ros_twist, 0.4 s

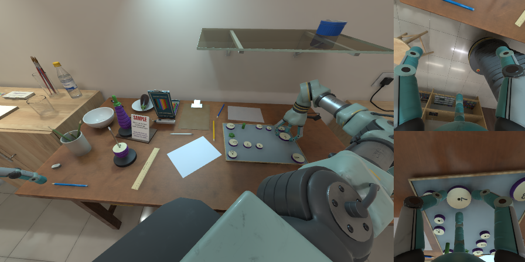R 187 -741 31, -1 0 -100, -19 98 0, 55, tips 0 -35 146, 30 18 146, -31 18 146. L 480 199 211, 0 0 -100, 0 -100 0, 142, tips 0 82 147, 71 -41 147, -71 -41 147. Base. Head -41 43. Camera 86 -57 548, 55 -48 -69, -66 -75 0

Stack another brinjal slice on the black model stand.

right_twist: {linear: {x: 0.001, y: 0.000, z: -0.024}, angular: {x: 0.00, y: 0.00, z: 0.00}}
right_gripper: {position: 0.053}
right_thumb: {thumb_x: 0.000, thumb_y: -0.007, thumb_z: 0.004}
right_index: {index_x: 0.009, index_y: 0.007, index_z: 0.004}
right_middle: {middle_x: -0.009, middle_y: 0.003, middle_z: 0.004}
left_twist: {linear: {x: 0.000, y: 0.000, z: 0.000}, angular: {x: 0.00, y: 0.00, z: 0.00}}
left_gripper: {position: 0.142}
left_thumb: {thumb_x: 0.000, thumb_y: 0.000, thumb_z: 0.000}
left_index: {index_x: 0.000, index_y: 0.000, index_z: 0.000}
left_middle: {middle_x: 0.000, middle_y: 0.000, middle_z: 0.000}
cmd_vel: {linear: {x: 0.000, y: 0.000}, angular: {z: 0.000}}
head: {pan: 0.00, tilt: 0.00}
